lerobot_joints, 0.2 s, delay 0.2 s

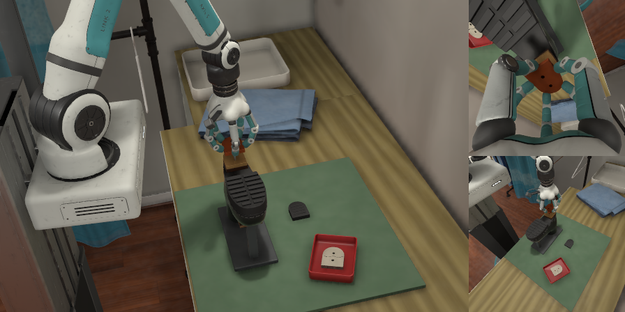R joints -44 28 126 0 25 -53, 354 289 1072, 0 0 -100, -13 99 0, 57, tips 0 -36 146, 30 -10 146, 22 29 146, -22 30 146, -31 -10 146. Torso joints 913. Base. Camera 346 -1036 1988, 1 81 -59, 99 -8 -9
{"j1.pos": -44.4, "j2.pos": 28.2, "j3.pos": 126.3, "j4.pos": 0.0, "j5.pos": 25.2, "j6.pos": -53.1, "grip.pos": 36, "thumb_x.pos": 0.0, "thumb_y.pos": -36.4, "thumb_z.pos": 146.4, "index_x.pos": 30.4, "index_y.pos": -9.7, "index_z.pos": 146.2, "middle_x.pos": 21.7, "middle_y.pos": 29.1, "middle_z.pos": 146.4, "ring_x.pos": -22.3, "ring_y.pos": 29.7, "ring_z.pos": 146.4, "little_x.pos": -31.2, "little_y.pos": -10.4, "little_z.pos": 146.3, "t1.pos": 913.1, "forward.pos": 0.0, "left.pos": 0.0, "turn_left.pos": 0.0}

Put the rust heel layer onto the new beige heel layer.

{"j1.pos": -44.3, "j2.pos": 28.9, "j3.pos": 126.2, "j4.pos": 0.1, "j5.pos": 24.9, "j6.pos": -53.1, "grip.pos": 27, "thumb_x.pos": 0.0, "thumb_y.pos": -23.7, "thumb_z.pos": 142.0, "index_x.pos": 12.4, "index_y.pos": -6.7, "index_z.pos": 138.2, "middle_x.pos": 8.9, "middle_y.pos": 14.5, "middle_z.pos": 139.4, "ring_x.pos": -10.5, "ring_y.pos": 15.4, "ring_z.pos": 139.5, "little_x.pos": -13.2, "little_y.pos": -6.8, "little_z.pos": 138.3, "t1.pos": 913.1, "forward.pos": -0.1, "left.pos": -0.1, "turn_left.pos": 0.0}
